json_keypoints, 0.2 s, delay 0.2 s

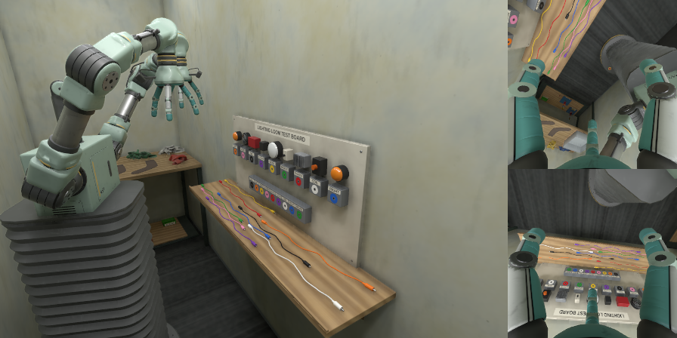R 380 -44 531, 0 0 -100, 0 100 0, 142, tips 0 -82 147, 71 41 147, -71 41 147. L 382 243 539, 0 0 -100, 0 -100 0, 142, tips 0 82 147, 71 -41 147, -71 -41 147. Base. Camera 537 -1016 640, 10 94 -31, 99 -12 -4
{"right": {"points": [380.6, -44.1, 651.3, 380.2, -125.4, 531.4, 380.3, 36.7, 531.1], "thumb": [0.0, -81.8, 146.7], "index": [70.7, 40.8, 146.8], "middle": [-70.7, 40.8, 146.8]}, "left": {"points": [382.6, 243.9, 659.4, 382.6, 162.4, 539.7, 382.2, 324.5, 539.1], "thumb": [0.0, 82.0, 146.6], "index": [71.1, -41.1, 146.5], "middle": [-71.1, -41.0, 146.5]}, "base": [0.0, 0.0, 0.000]}

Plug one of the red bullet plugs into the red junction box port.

{"right": {"points": [381.0, -44.6, 651.3, 381.4, -120.1, 531.5, 379.6, 30.3, 531.1], "thumb": [0.0, -71.2, 146.7], "index": [61.6, 35.8, 146.8], "middle": [-61.6, 35.8, 146.8]}, "left": {"points": [382.9, 243.4, 659.7, 392.0, 168.1, 540.1, 373.2, 317.5, 539.4], "thumb": [0.0, 71.4, 146.6], "index": [62.0, -35.5, 146.5], "middle": [-62.0, -35.5, 146.5]}}
